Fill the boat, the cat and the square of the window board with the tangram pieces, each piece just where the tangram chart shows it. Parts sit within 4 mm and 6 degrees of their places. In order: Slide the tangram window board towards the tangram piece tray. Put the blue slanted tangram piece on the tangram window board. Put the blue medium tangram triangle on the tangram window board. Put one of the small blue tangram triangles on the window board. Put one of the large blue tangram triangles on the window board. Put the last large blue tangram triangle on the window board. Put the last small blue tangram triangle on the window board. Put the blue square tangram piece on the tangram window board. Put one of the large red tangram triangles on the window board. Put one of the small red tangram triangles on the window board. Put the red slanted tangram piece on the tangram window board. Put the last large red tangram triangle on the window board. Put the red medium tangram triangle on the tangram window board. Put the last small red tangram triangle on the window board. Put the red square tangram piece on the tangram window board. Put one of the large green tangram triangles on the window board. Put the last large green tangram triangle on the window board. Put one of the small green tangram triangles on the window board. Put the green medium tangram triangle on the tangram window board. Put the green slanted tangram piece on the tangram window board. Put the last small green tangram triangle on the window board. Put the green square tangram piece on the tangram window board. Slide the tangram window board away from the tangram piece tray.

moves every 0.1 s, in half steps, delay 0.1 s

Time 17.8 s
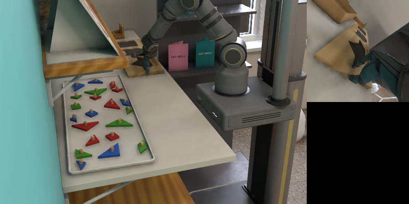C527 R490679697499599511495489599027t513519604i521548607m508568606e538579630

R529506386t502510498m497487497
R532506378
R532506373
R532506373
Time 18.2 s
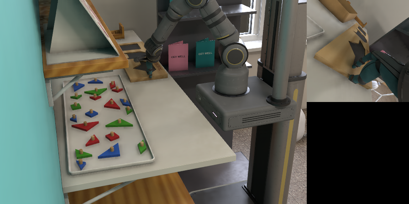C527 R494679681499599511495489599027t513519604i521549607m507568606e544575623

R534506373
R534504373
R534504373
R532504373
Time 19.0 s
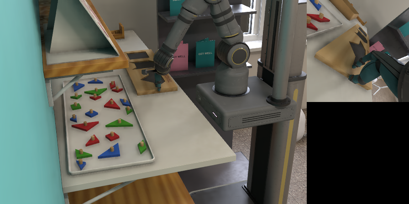C527 R504679645499599511495489599027t514518604i521548607m507568606e553571615

R534504373
R532504373
R532504373
R532506373e492508470
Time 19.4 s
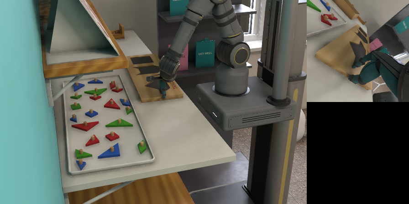C527 R509679626499599511495489599027t514518604i521548607m507567606e555571611

R533506375
R532504373
R533504375
R531504381
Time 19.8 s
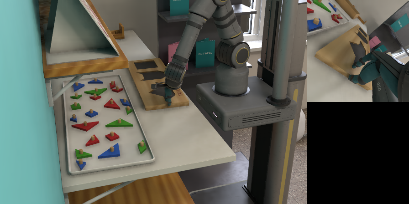C527 R513679611499599511495489599027t514518604i521548607m507567606e554572607

R528504393t500510498i497488496
R523504411
R519506429
R512506447
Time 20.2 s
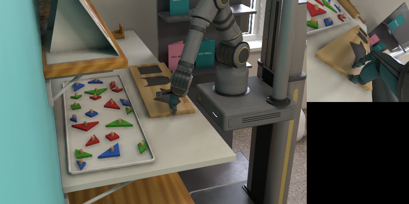C527 R517679595499599511495489599027t514518604i521548607m507567606e552575602

R509504463
hold
hold
hold
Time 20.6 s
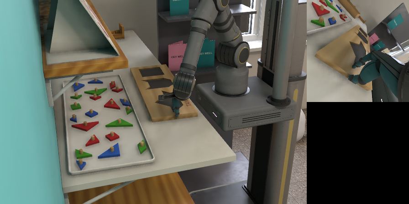C527 R519679589499599511495489599027t514518604i521548607m506567606e551576599

hold
R500502496t500505499i499494498m499494498
R498498501t500499500i500499500m500499500
R497490504i500501500m500501500
R497480508t500498500i499501500m500502500
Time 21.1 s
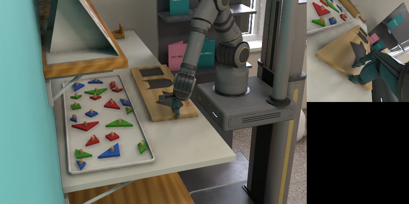C527 R519679588499599511495489599029t514517604i521550608m507568606e552575599

R497466508t500498500i499503500m500503500
R497454508t500497500i500504500m500503500
R498452505t500492500i500513499m499508500
R499456503t500490500i500515499m499509500
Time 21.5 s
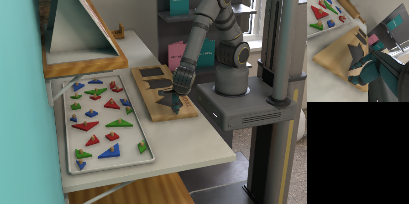C527 R519673589499599510495490599035t513514604i520551608m507572606e555573603

R499470503t499493500i499518499m499506500
Rt499498500i500515498m499501499
Ri500509499m500497500
R498498501t500501500m500496500
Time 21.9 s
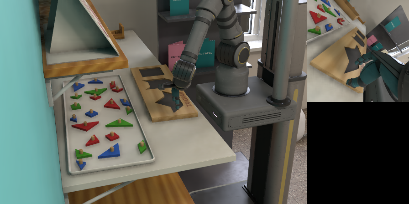C527 R519669590499599510495490599053t513507604i520569606m505577605e557572604

Rm500495500
Rm500495500
hold
hold
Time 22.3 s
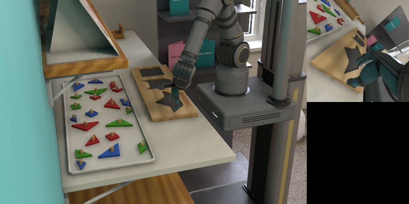C527 R519669590499599510495490599051t513508604i520571606m506572605e557572604

hold
R498498501
hold
hold
R498500501
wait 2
R485500510500502500500t500506500i500495500m500494500
R468500520497506499500t500511500i500490500m500489500
R434500539496510500500t500512500i500489500m500488500
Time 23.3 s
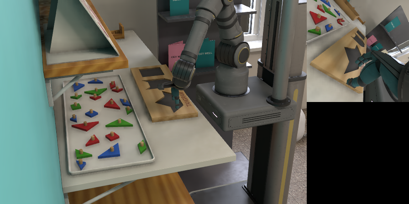C527 R518669590499599510495490599048t513509604i520570606m506570605e557572604

R406500554494516501500t500501500i500499500m500499500
R377500573494520501500t500505499i500497499m500497499
R360500583492524502500t500502500i500496500m500497500
R350500590492526502500
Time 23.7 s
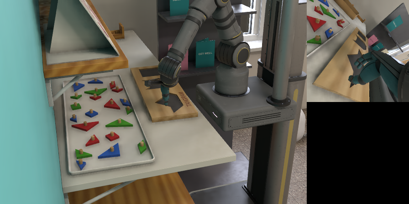C527 R506669596500600508502492600032t513517604i520563606m506562605e553573605

R347502592492526502500t500499500i500499500m499500500
R354506589492526502500t500506499i500497499m500497499
R367512582492524502500t500501500i500499500m500499500
R391514568495518503500t500503500i500498500m500498500
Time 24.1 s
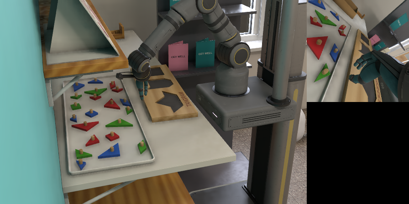C527 R481670610501600503517497598023t513521604i520557605m505557605e538581607

R418516551495514503500t500506499i500496499m500496499e443544516
R445512533497508504500t500500501i501500500m500501500e462530514
R469508519i500501500
R485504510t500497501
